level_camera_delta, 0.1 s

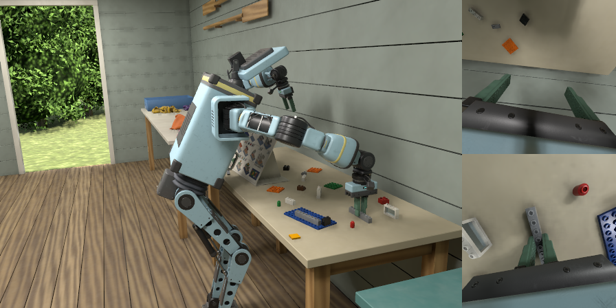R 472 595 1453, 0 100 0, -95 0 -30, 15. L 322 288 2263, 31 95 6, -17 0 99, 110. Base. Camera 615, -1 23 97, 100 4 0

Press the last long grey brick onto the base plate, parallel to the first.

R500500500500500500486 L500500500 B500500500
